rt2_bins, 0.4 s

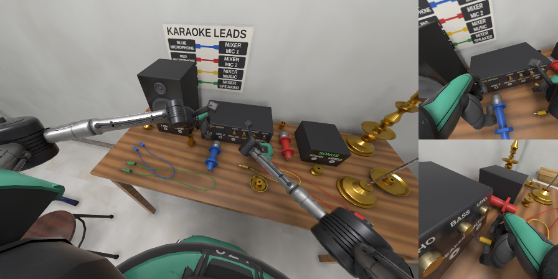R 587 -113 11, 43 12 -89, 27 -96 1, 17, tips 17 25 106, 17 69 108, 6 44 75, -10 40 66, -21 39 60. L 502 118 178, 7 -38 -92, -99 -17 0, 17, tips 17 -25 106, 17 -69 107, 6 -43 74, -10 -40 66, -22 -39 59. Base. Head 14 45. Camera 103 20 593, 65 17 -74, 24 -97 -1

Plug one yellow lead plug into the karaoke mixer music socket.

0 128 129 126 128 128 128 210 128 128 128 128 128 128 128 128 128 128 128 128 128 128 128 128 128 128 128 128 128 210 128 128 128 128 128 128 128 128 128 128 128 128 128 128 128 128 128 128 128 128
